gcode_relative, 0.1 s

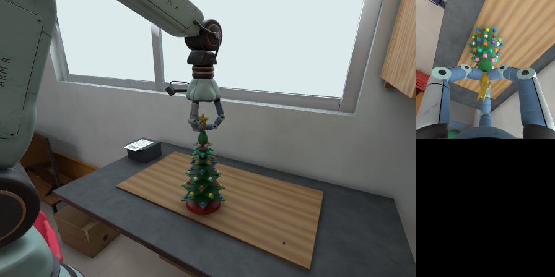R 439 -41 268, -2 -1 -100, 99 15 -2, 9, tips 0 -14 132, 10 5 132, -11 6 131. Base. Camera -35 -435 482, 73 58 -36, 62 -78 0

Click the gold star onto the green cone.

G91 G1 X0.4 Y-0.9 Z3.5 A0.0 B0.0 C0.0 S0.0
